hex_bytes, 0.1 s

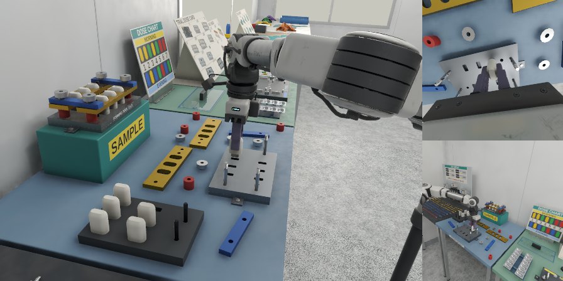R 76 364 744, -1 100 0, 24 0 97, 18. Base. Camera 429, 2 44 90, 100 -4 0

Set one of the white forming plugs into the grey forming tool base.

8077FE813800800800FFF800800800
